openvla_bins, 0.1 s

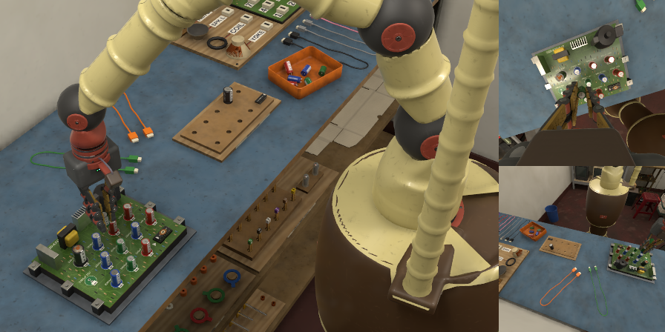R -286 98 1429, 0 71 70, 77 -45 46, 16. Camera 1961, 1 -73 -69

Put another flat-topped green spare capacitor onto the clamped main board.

122 140 119 129 117 118 0
